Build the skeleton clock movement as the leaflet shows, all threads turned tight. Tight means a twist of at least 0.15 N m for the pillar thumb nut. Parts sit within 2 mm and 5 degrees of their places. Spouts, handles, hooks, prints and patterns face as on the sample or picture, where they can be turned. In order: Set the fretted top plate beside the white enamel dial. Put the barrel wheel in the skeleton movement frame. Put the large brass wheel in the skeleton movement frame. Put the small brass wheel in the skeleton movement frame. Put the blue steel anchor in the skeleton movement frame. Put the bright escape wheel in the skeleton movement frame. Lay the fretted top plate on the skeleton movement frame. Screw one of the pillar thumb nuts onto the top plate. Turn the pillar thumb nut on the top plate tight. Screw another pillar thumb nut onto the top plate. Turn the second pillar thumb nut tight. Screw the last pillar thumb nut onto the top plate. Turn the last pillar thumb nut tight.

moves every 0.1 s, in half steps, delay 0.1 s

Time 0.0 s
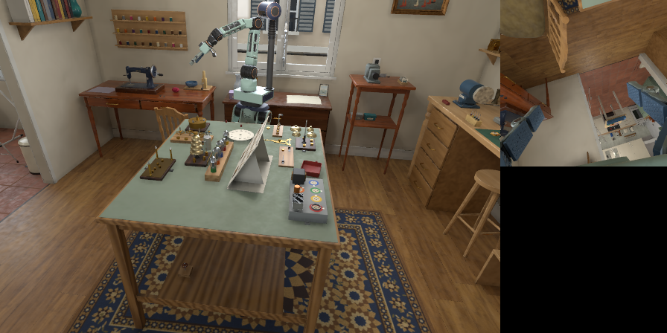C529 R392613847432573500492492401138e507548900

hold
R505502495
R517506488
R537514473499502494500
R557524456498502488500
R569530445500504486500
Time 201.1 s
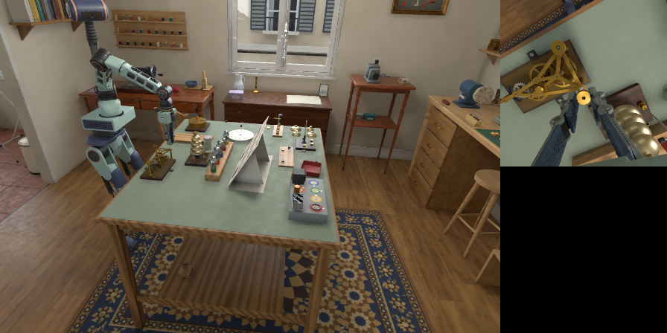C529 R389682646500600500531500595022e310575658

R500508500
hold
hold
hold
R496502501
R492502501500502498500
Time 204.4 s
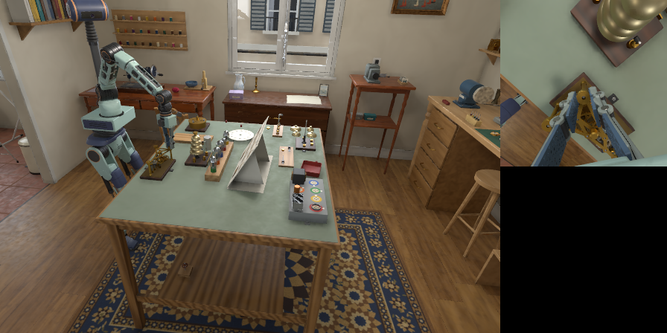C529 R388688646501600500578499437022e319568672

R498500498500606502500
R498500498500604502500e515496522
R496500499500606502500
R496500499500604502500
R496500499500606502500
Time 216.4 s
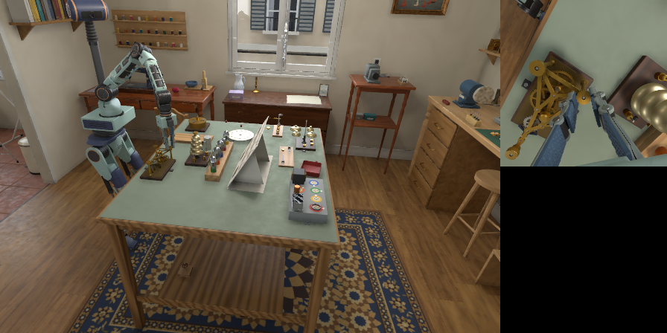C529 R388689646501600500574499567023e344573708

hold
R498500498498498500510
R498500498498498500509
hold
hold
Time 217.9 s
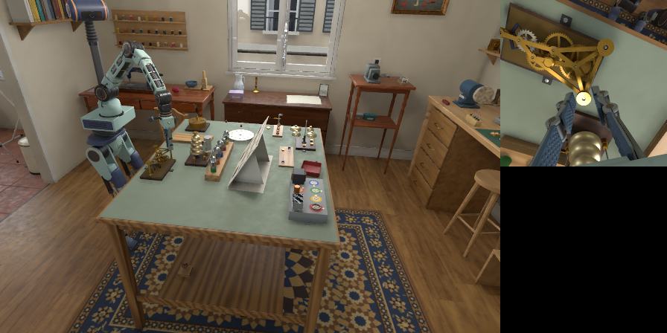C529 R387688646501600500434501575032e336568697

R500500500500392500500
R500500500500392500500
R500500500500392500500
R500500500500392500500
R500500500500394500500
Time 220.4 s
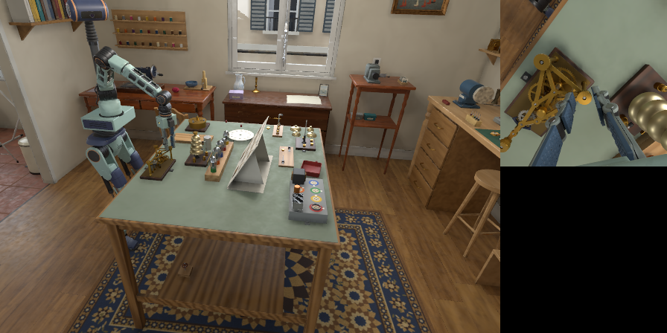C529 R387689645501600500558500582032e313574661

hold
hold
hold
hold
hold
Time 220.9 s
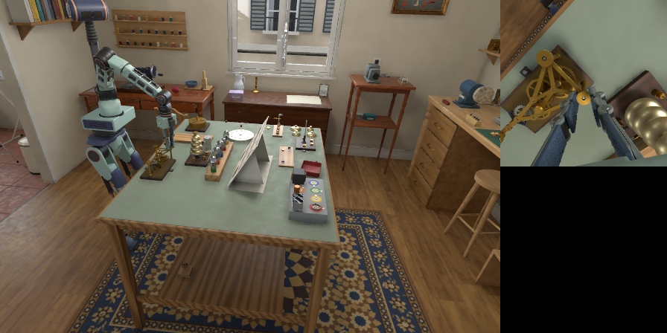C529 R388689646501600500557500582022e313574661

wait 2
R500500498500544500500
R500500498500588500500e511490519
R500500498500602500500
R498500498500604500500
R498500498500604500500
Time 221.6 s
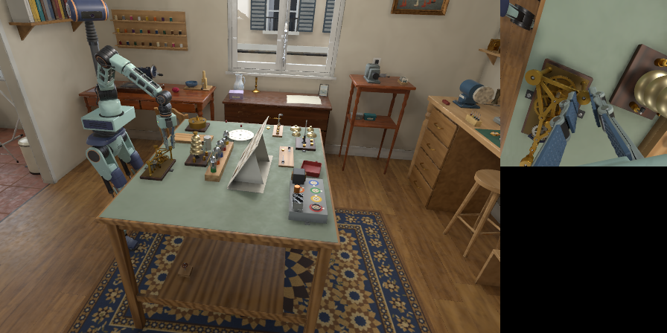C529 R388689646501600500590499544022e315572664

R498500498500604502500
R498500498500606502500
R498500498500604502500
R498500498500606502500
R498500498500604502500
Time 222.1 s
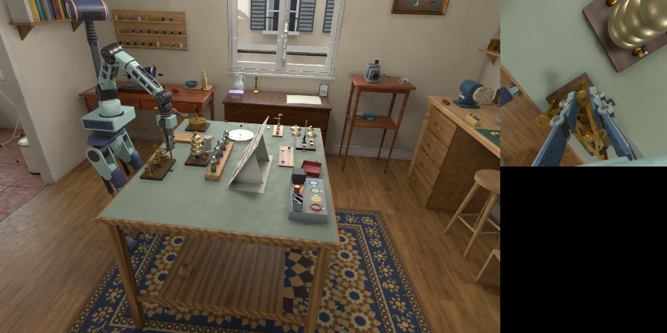C529 R388689646501600500587499450022e320569672

R496500499500604502500
R496500499500604502500
R496500499500606502500
R496500499500606502500
R496500499500604502500
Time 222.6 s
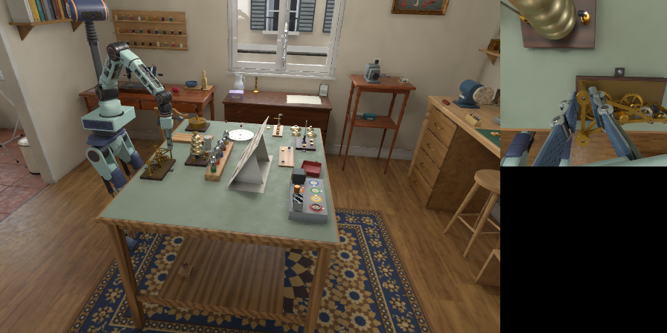C529 R388689646502600500506500400022e324567680

R496500499500604502500
R496500499502604502500
R496500501502606502500
R496500501500604502500
R496500501500604500500
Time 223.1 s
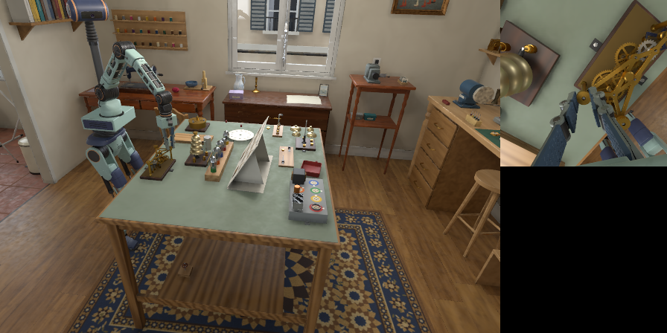C529 R388689646501600500420501439022e329567687

R496500501500604500500
R496500501500604502500e515504520
R498500500500606502500
R498500500500600500500
R498500500500578500500
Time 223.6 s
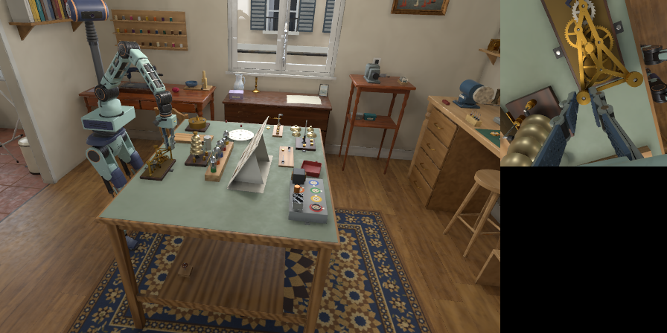C529 R388689646501600500405501533022e334568693

R498500500500556500500
R498500500500546500500
R498500500500542500500
R498498500500542500500
R498498500500542500500
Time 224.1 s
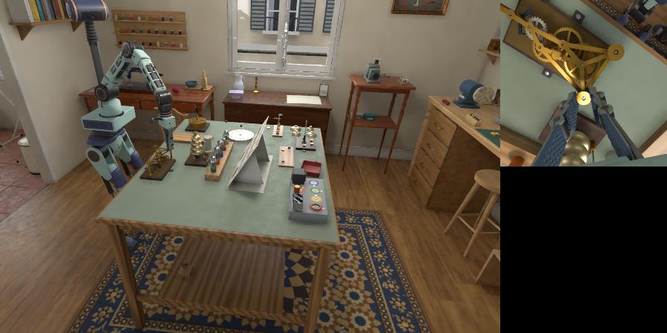C529 R388689646501600500438501578022e337569697

R498498500500544500500
R498498500500542500500
R498498500500530502500
R500500500500492500500
hold
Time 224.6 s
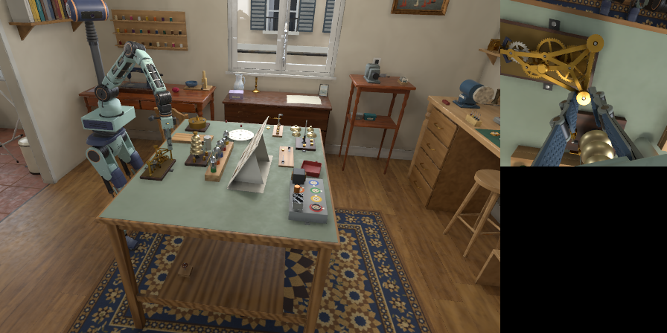C529 R388689646501600500469500595022e339570700

hold
hold
hold
R500500500500498500511
hold
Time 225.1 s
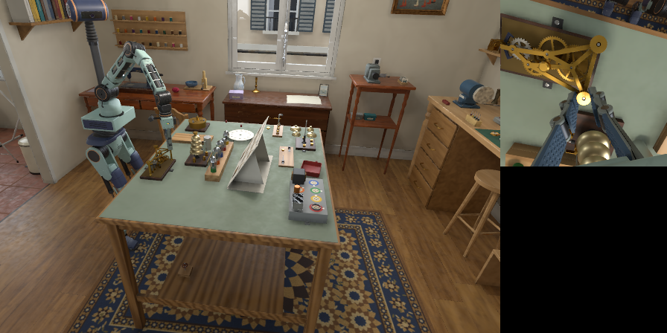C529 R388689646501600500462501593022e338569700

hold
hold
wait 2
R500500500500500500479
hold
hold
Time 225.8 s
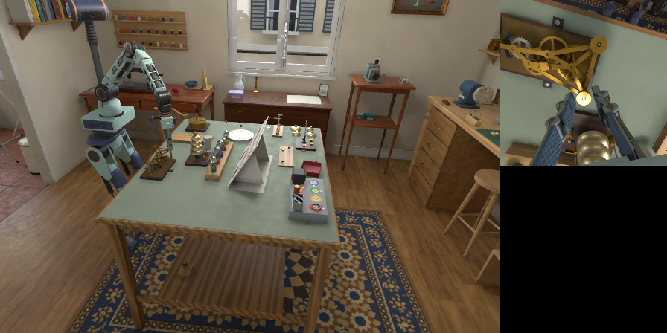C529 R388689646501600500462501592033e338569700

hold
hold
hold
R500500500500502500500
R500500500500512500500
R500500500500524500500
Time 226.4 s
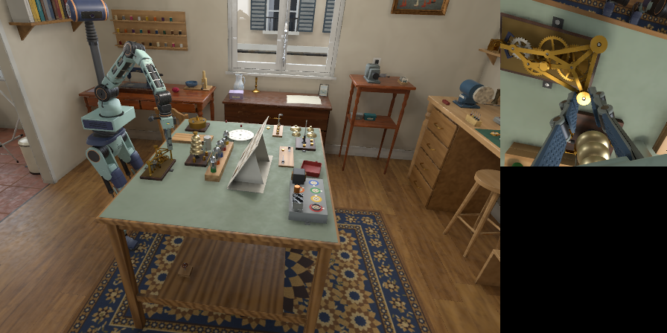C529 R388689646501600500462500592022e338569700

R500500500500528500500
R500500500500528500500
R500500500500528500500
R500500500500526500500
R500500500500518500500
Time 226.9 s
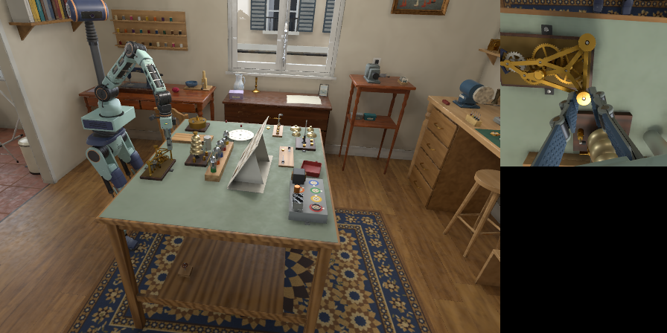C529 R387689646501600500483500599022e339570701

hold
hold
R500500500500502500510
hold
hold
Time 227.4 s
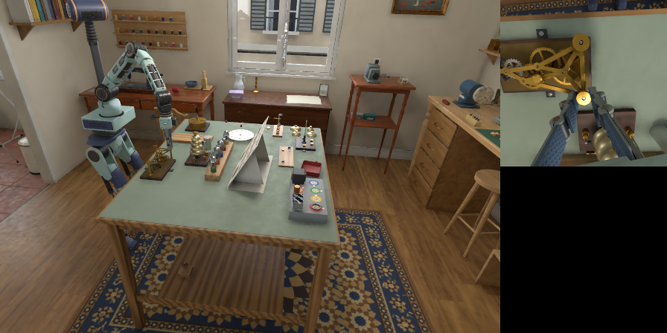C529 R388689646501600500490500600023e340570702

hold
hold
hold
R500486500
R500472500500500500517
R496450503497500496500
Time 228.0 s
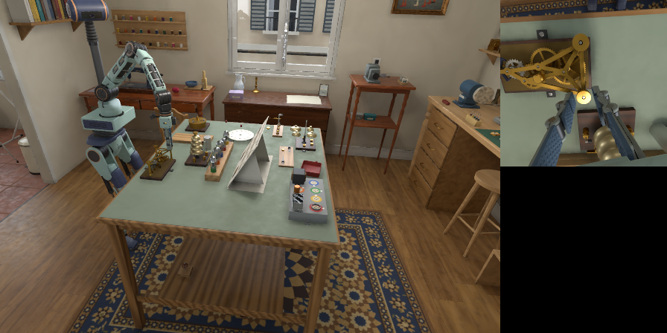C529 R388687646501600500491500600033e339570702

R493436505495500493500
R489436508490500483500
R487446508483498476500
R485450508480500472500
R485454510482500474500
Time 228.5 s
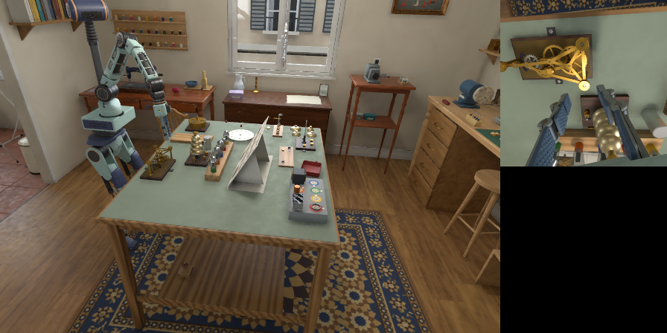C529 R385672647516598490491512599050e326558708

R489466508487500481500
R493480505492500489500
R498492502497500494500
hold
hold
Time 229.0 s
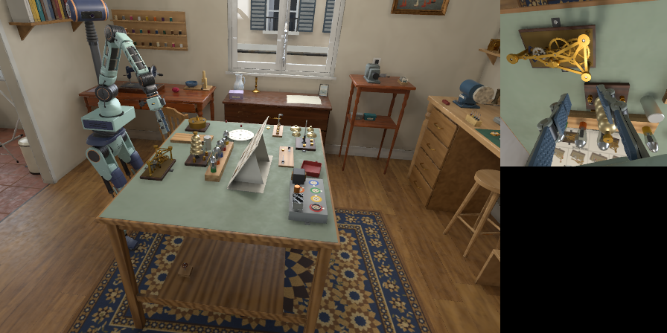C529 R383665649529594481494521598050e310550713

hold
hold
hold
hold
hold
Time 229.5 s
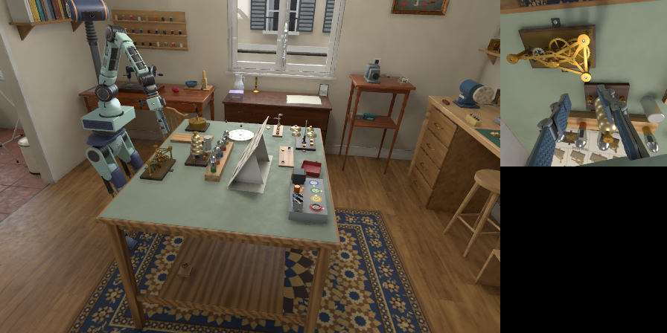C529 R383665649529594482494521598050e311550713

hold
hold
hold
hold
hold
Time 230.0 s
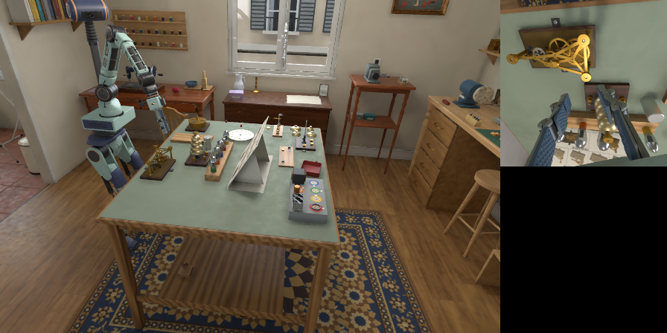C529 R383665649529594482494521598050e311550713

done
